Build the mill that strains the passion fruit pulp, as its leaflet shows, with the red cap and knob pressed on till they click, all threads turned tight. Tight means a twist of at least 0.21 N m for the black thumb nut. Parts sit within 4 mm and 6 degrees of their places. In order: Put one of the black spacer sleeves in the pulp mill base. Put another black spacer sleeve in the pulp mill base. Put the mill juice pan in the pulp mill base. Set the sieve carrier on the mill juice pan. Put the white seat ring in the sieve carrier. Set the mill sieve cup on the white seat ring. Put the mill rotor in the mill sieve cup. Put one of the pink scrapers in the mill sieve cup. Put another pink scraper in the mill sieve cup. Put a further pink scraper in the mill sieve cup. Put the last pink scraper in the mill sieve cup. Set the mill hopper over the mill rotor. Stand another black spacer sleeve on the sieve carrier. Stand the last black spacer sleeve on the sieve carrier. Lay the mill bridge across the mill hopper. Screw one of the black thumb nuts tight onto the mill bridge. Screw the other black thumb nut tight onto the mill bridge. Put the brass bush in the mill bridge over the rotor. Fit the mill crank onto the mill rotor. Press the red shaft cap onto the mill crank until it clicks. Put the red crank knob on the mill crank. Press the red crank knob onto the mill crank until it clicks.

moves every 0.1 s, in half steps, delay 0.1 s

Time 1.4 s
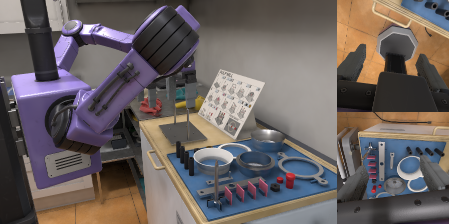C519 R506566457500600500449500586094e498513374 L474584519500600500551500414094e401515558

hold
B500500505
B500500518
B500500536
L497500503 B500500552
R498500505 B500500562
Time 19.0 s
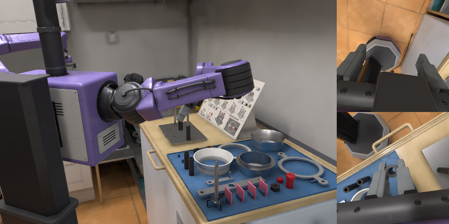C519 R506602526451587504509500600019e542543440 L366576597500600500593500537094e310526535

R495446633503546501500
R496452635502546499500
R496458637502546499500
R497462639502544499500
R499466638504544499500
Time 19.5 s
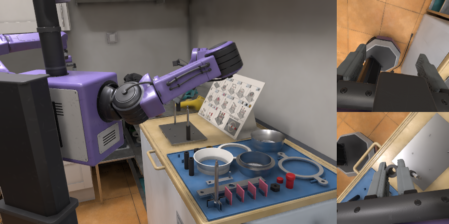C519 R505591553455587519540501592019e538534459 L366576597500600500593500537094e310526535

R499470638504546499500
R500474640504546499500
R498478640502546499500
R500484642502546499500
R500490635502544499500
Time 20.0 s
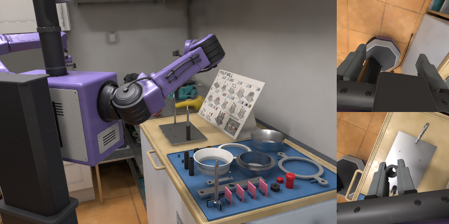C519 R504584581463587533567501574019e528531480 L366576597500600500593500537094e310526535

R499496627504540499500
R501506601504534499500
R502514573504526499500
R504514541
hold
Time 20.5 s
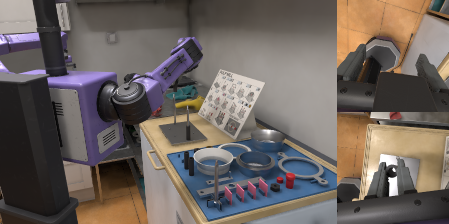C519 R504584605473587542584501554019e513535498 L366576598500600500593500537094e310526535

hold
hold
R500500500
hold
R496504506
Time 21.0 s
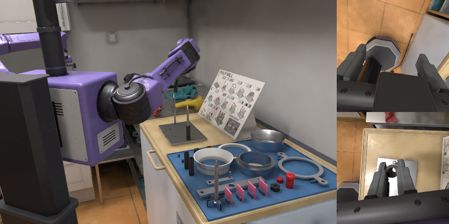C519 R504585608475586543586500551019e512537500 L366576597500600500593500537094e310526535

R489510518497502499500
R485516524
R486520522
R493526511
R499530503
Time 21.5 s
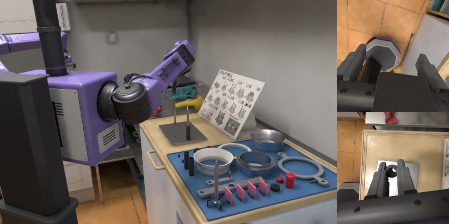C519 R502587611475587542586500551019e508539504 L366576598500600500593500537094e310526535

R502532499
R500532500
R500540500
R498556501e506516498
R500570500e506524500
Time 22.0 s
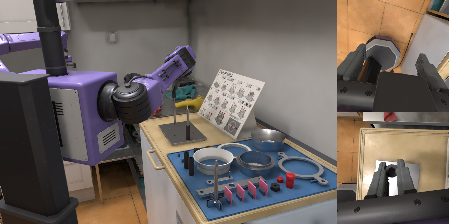C519 R502595611475587542586500551019e509542504 L366576597500600500593500537094e310526535

R502580499e505528502
R502584499
R502586499
R500584500
R499584498
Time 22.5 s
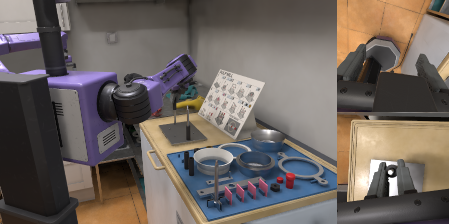C519 R502612611475587542586500551019e509548505 L366576597500600500593500537094e310526535

R499584498
R500584500
R500572500
R500556500
R499534498
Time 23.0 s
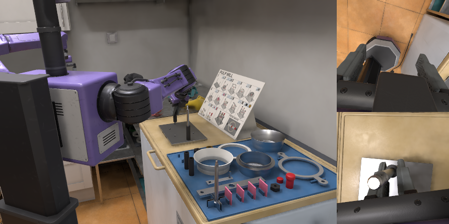C519 R502628611475587542586500551019e509558507 L366576597500600500593500537094e310526535

R500516500
hold
hold
R500504500500500500500
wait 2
R500504500500500500511
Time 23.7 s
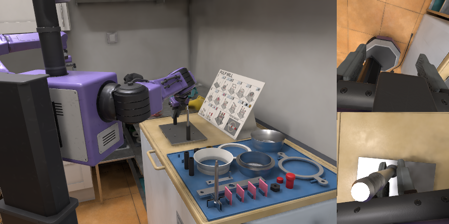C519 R502631611475587543586500551019e508561507 L366576597500600500593500537094e310526535

hold
hold
R500498500
hold
hold
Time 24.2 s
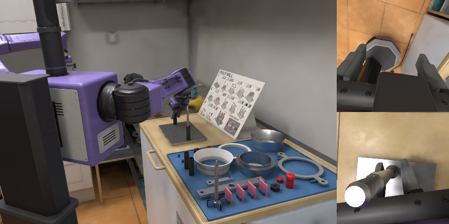C519 R502632611475587543586500551030e508561507 L366576597500600500593500537094e310526535

hold
hold
R500478500
R500452500
R500420500
R499400498
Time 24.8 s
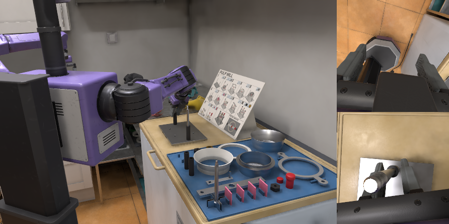C519 R502627611475587543586500550030e509559507 L366576597500600500593500537094e310526535

R499388498
R501386497
R506398492497498499500
R515416482497494497500e504452486
R537440460494488496500e519454475
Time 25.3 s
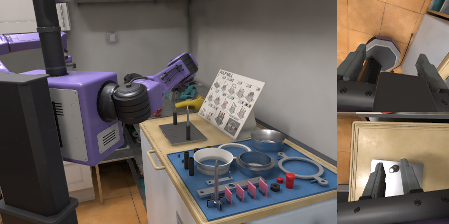C519 R502605611476587543586499551030e511547504 L366576597500600500593500537094e310526535

R563458436493484492500
R583476414490482491500
R597492401490480489500
R601504395489478487500
R603512395491478486500
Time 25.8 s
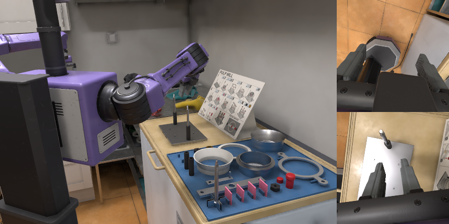C519 R517598596477591535580497561030e519538495 L366576597500600500593500537094e310526535

R603518395491478486500
R605520394491478486500
R605524392491478486500
R605526392490476484500
R603530395492476484500
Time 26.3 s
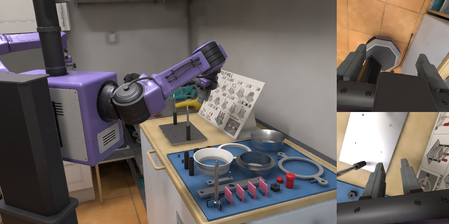C519 R539602574482594527568492573030e530536480 L366576597500600500593500537094e310526535

R604530396492478484500e529502437
R604532396493478486500e525504438
R604534396493478486500
R604536396495478485500
R602536397494478483500
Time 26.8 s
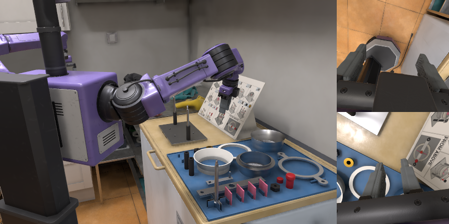C519 R560608553488597521555489583030e537537466 L366576597500600500593500537094e310526535

R602540397496478482500
R603540399496478482500
R601542402497478484500
R600544402497478484500
R595548408499480484500
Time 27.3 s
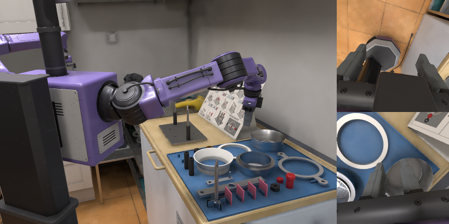C519 R582616532497598517539485591030e541542454 L366576597500600500593500537094e310526535

R589550414499480484500
R568548434500484487500
R549542453499488490500
R525528474
hold
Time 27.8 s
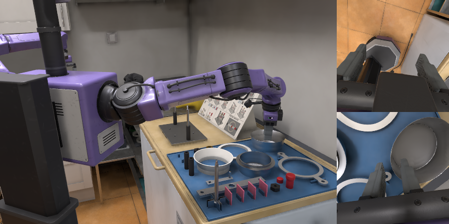C519 R597626518504598517526482595030e543548447 L366576597500600500593500537094e310526535

hold
hold
R501512502502500499494
R501524504
R502538506
R503544508
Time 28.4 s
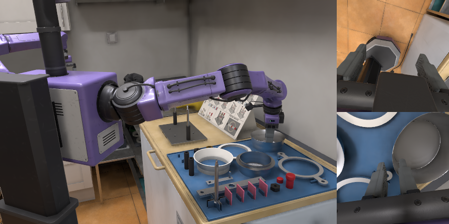C519 R598628517505598517525482595024e543549447 L366576597500600500593500537094e310526535

R503540508
R502534506
R501520504
hold
hold
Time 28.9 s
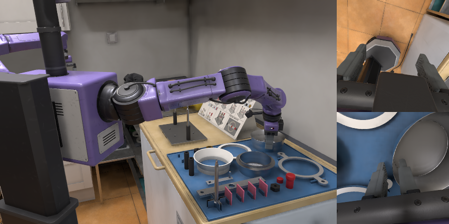C519 R599636518504598517526482595024e544552451 L366576597500600500593500537094e310526535

hold
R500500500499500498476
hold
hold
hold
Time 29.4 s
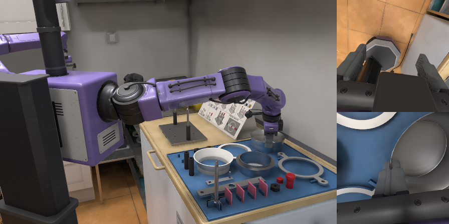C519 R599636519505598518525481595004e544552450 L366576597500600500593500537094e310526535

hold
hold
R496480499498498501500
R487456500498494501500
R464428506500486500500
R439410513502480499500
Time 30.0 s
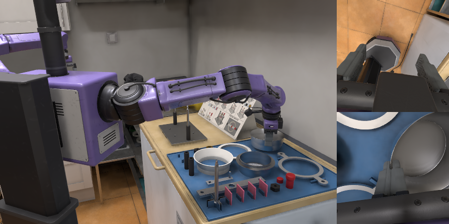C519 R598633518505598517524482596004e544551449 L367576597499600500593500537094e310526535

R414402519502474499500
R400400524502472499500e491466450
R392404531503470501500e491468461
R391408533501470502500e492470475
R389412540501470502500e491472486
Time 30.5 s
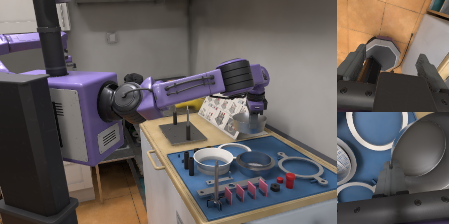C519 R580613523502598519505481598004e542544439 L366576597500600500593500537094e311526535

R390414544501470502500e490466501
R389418551503470501500e488458515
R390418555503470501500e486452526
R390424561502470499500e484450539
R392430567502470499500
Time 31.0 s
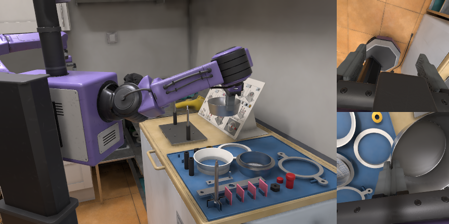C519 R557596532497598519484481597004e540536440 L366576597499600500593500537094e310526535

R393440577503470501500
R396450585503470501500
R401466593501470502500
R409486599503470501500
R422514599503472501500
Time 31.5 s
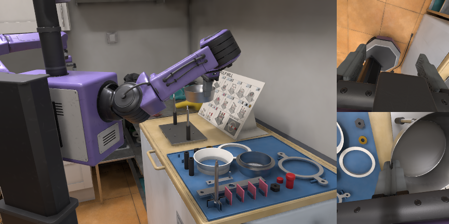C519 R536586549494598517464482591004e535526453 L366576597499600500593500537094e310526535

R438540596503474501500
R453572584503474501500
R465598576503472501500
R476618559503470501500
R484628546504470501500
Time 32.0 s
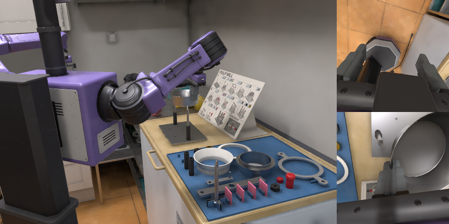C519 R524598567490598515446481582004e530528474 L366576597500600500593500537094e310526535

R493632530504472501500
R496626518504474501500
R499604509503478501500
R499578504503484501500
R501544502503490501500
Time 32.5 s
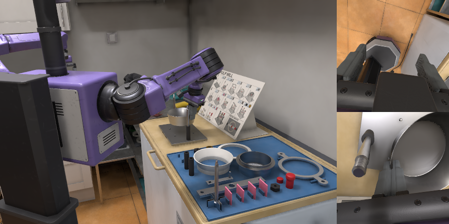C519 R522623572486598514432480570004e529541484 L366576597500600500593500537094e310526535

R500520500
hold
hold
hold
R500510500
R498522501501500502500
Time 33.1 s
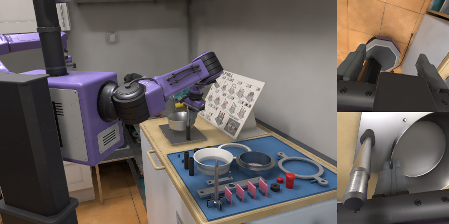C519 R522627572486598515430480568004e530545485 L366576597500600500593500537094e310526535

R498526501
R498524501
R500520500
R500516500
R500516500
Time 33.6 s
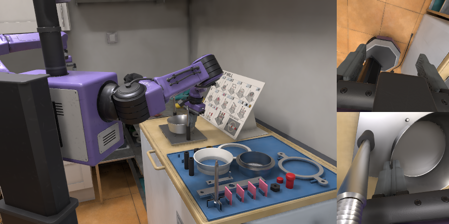C519 R522632573485598514430479568004e530547486 L366576597500600500593500537094e310526535

R500514500
R500510500
hold
R499502498
hold
hold
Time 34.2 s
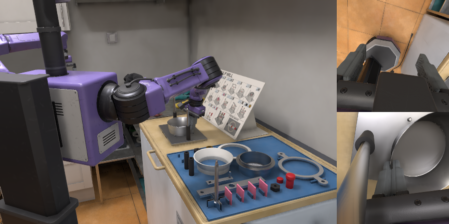C519 R522635573485598515430479568004e529549487 L366576597500600500593500537094e310526535

R499502498498500501512
hold
hold
hold
hold
hold
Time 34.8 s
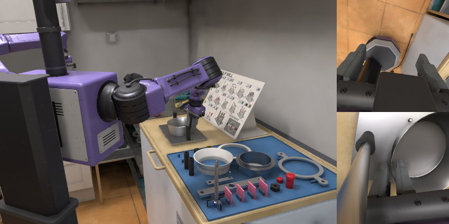C519 R522635573485598514430479568016e529549487 L366576597500600500593500537094e310526535

R505482496500502500514e499482496
R511464490500504500500e504472486
R526452472499510498500
R541454448497516497500
R563462425497524497500
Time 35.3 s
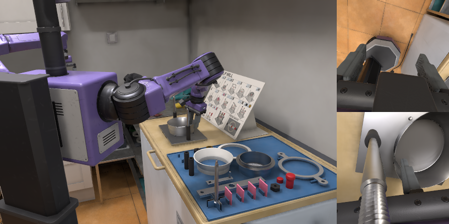C519 R524630570486598514432480571030e530545485 L366576597500600500593500537094e310526535

R578472407495528498500
R588480398495530498500
R590486393495532498500
R589490391494532496500
R589492391492532496500
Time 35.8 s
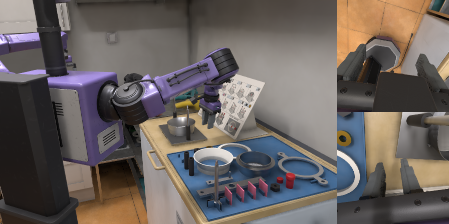C519 R541624551491599515448483583030e538540467 L366576597500600500593500537094e310526535

R589496391493532498500
R591498390493532498500
R591500390493532498500
R591502390493532498500
R591504390493532498500
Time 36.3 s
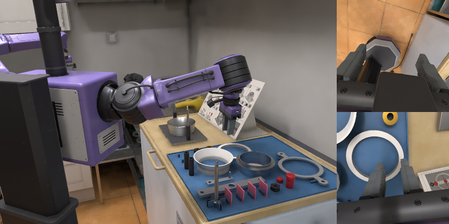C519 R560623528496599512468487594030e542543446 L366576597500600500593500537094e310526535

R591504390491532499500
R591506390491532499500
R591508390491532499500
R589512391491532499500
R589514391491532499500
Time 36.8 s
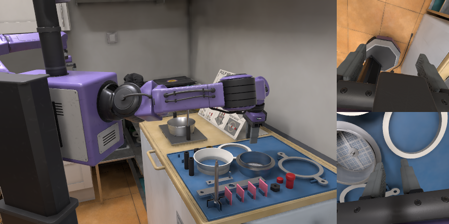C519 R579624506499600509490491599030e542552429 L366576597500600500593500537094e310526535

R589516389491532499500e489574457
R589518389491534499500e492556471
R590522387491534499500e490532478
R588526387492534501500
R584532395494530500500
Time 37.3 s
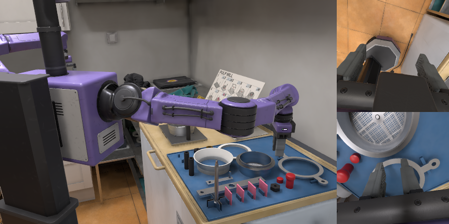C519 R598628484500600504513496599030e540565421 L366576597500600500593500537094e310526535

R576538406494528500500
R559540427494524500500
R543536452496518499500
R523522475
R511510490
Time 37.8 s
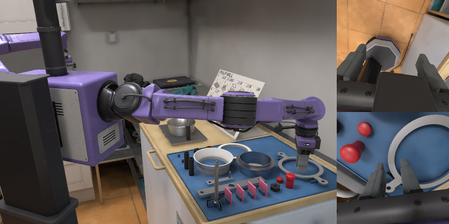C519 R610635468499600501531500595030e541562423 L366576597500600500593500537094e310526535

R503502497499502498500
hold
hold
hold
R500516500
R500530500
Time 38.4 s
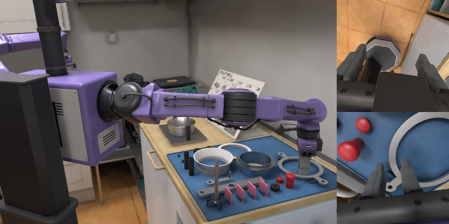C519 R611636467500600500532500595030e542560424 L366576597500600500593500537094e310526535

R501540497
R502538499
R502526499
R500512500500500500500
hold
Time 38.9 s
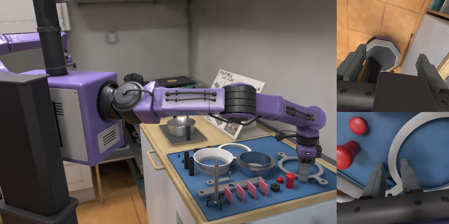C519 R611643467500600500532500595030e543558429 L366576597500600500593500537094e310526535

hold
hold
R500500500500500500470
hold
hold
R500500500
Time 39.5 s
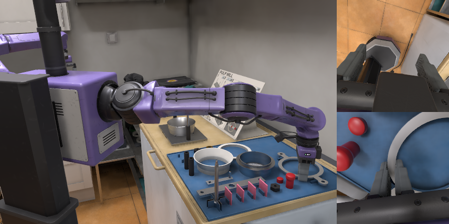C519 R611643467500600500532500595014e543558429 L366576597500600500593500537094e310526535

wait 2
R498478501
R495452504
R481422519
R465402533
R445398555
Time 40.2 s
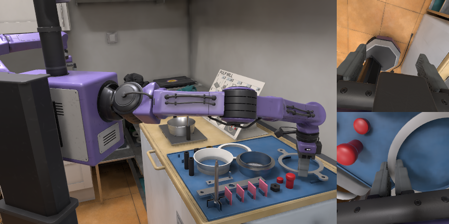C519 R611637468500600500532500595014e542560424 L367576597500600500593500537094e310526535

R430402566
R419414577
R410424584
R405434588
R402440591
